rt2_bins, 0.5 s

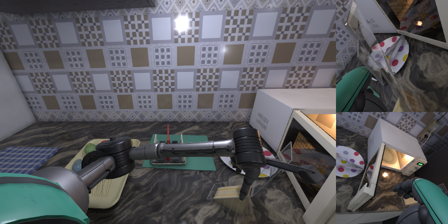R 428 -204 396, 0 0 -100, 100 0 0, 96, tips 15 -12 123, 21 106 124, 4 106 125, -13 107 122, -28 104 102. L 473 32 133, 0 -1 -100, -100 3 0, 90, tips 15 5 124, 24 -99 126, 6 -99 125, -10 -40 66, -21 -39 60. Base. Head 34 23. Camera 103 52 516, 74 52 -43, 56 -83 -3

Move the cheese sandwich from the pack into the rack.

0 128 128 128 128 128 128 0 128 128 128 128 128 128 128 128 128 128 128 128 128 128 128 130 132 93 127 129 126 17 128 128 128 128 128 128 128 128 128 128 128 128 128 128 128 128 128 128 128 128
